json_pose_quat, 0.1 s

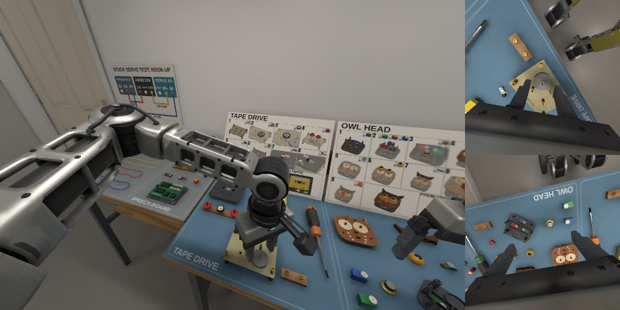R 384 -281 132, 0 0 -100, 0 100 0, 110. L 344 32 62, -1 -1 -100, -67 75 0, 46. Base. Camera 126 28 434, 83 27 -49, 31 -95 0
{"right": {"position": [0.384, -0.281, 0.132], "rotation": [0.000, 0.000, 1.000, 0.000], "gripper": 0.110}, "left": {"position": [0.344, 0.032, 0.062], "rotation": [0.006, 0.356, -0.934, 0.002], "gripper": 0.046}, "base": [0.000, 0.000, 0.000]}

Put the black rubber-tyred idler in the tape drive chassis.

{"left": {"position": [0.360, 0.053, 0.081], "rotation": [0.007, 0.269, -0.963, 0.001], "gripper": 0.043}}
